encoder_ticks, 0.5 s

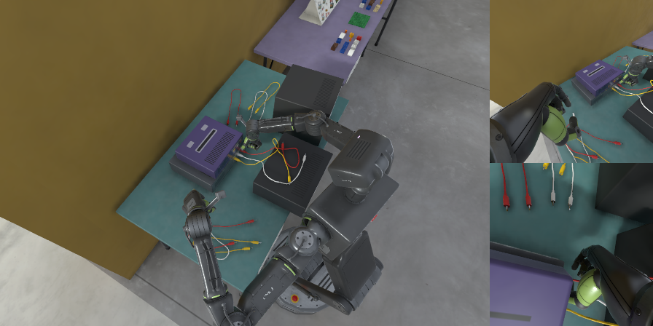R joints 75 11 -99 50 77 -71 137, 613 -89 56, 13 51 -85, 0 -86 -52, 12, tips 16 28 106, 17 66 107, 7 43 73, -10 40 62, -21 39 58. L joints 89 95 -60 120 106 -71 37, 379 335 419, 1 -42 -91, -100 0 -1, 11, tips 18 -28 106, 17 -66 108, 7 -43 74, -10 -40 66, -21 -40 59. Torso joints 453. Base. Camera -14 529 1391, 36 -36 -86, -70 -71 0
2905,2177,923,2611,2926,1239,3610,12,16,28,106,17,66,107,7,43,73,-10,40,62,-21,39,58,3060,3130,1368,3411,3257,1241,2464,11,18,-28,106,17,-66,108,7,-43,74,-10,-40,66,-21,-40,59,453,0,0,2048

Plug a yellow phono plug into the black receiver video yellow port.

3021,2307,941,2829,2982,1149,3559,11,18,28,106,17,65,107,7,43,75,-10,40,66,-21,39,59,3064,3125,1374,3405,3260,1230,2466,11,18,-28,106,17,-66,107,7,-43,74,-10,-40,66,-22,-40,59,448,0,0,2048
